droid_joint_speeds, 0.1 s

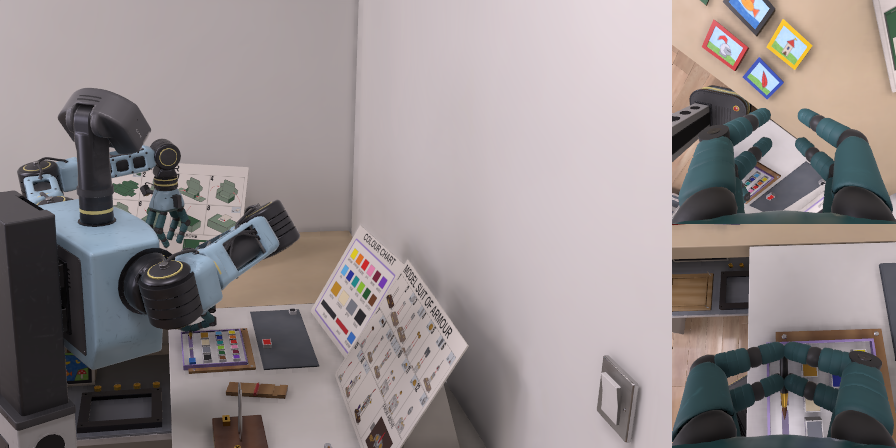R joints 103 -12 -118 96 -114 39 -24, 362 213 37, 27 46 -85, 87 -50 0, 0, tips 19 -6 108, 19 7 108, -19 8 109, -19 -8 109. L joints 104 81 -96 95 93 -97 -153, 443 457 165, 0 0 -100, 98 21 0, 27, tips 19 22 131, 19 -22 131, -19 -21 131, -19 21 131. Torso joints 644. Base. Camera -627 -1516 931, 60 73 -31, 78 -63 2

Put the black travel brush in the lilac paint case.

[-0.05, 0.03, 0.05, 0.00, -0.02, 0.06, -0.04, 1.00, 0.000, 0.000, 0.000, 0.000, 0.000, 0.000, 0.000, 0.000, 0.000, 0.000, 0.000, 0.000, 0.00, 0.00, 0.00, 0.00, 0.00, -0.01, 0.00, 0.75, 0.000, 0.000, 0.000, 0.000, 0.000, 0.000, 0.000, 0.000, 0.000, 0.000, 0.000, 0.000, -0.002, 0.000, 0.000, 0.00]
